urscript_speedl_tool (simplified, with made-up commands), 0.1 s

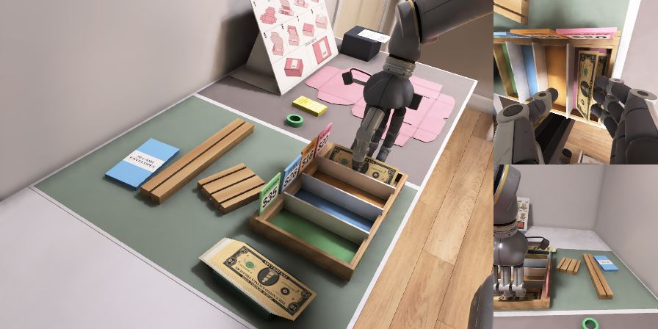R 307 523 764, -18 95 -27, 52 33 79, 64, tips 0 -45 176, 30 42 178, 0 42 178, -30 42 178. Camera 602, 6 60 79, 100 -10 0

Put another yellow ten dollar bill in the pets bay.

speedl(in_tool([0.002, -0.057, -0.097, 0.00, 0.00, 0.00]), a=5)
rq_move(146)
set_thumb([0.000, 0.000, 0.000])
set_index([0.000, 0.000, 0.000])
set_middle([0.000, 0.000, 0.000])
set_ring([0.000, 0.000, 0.000])
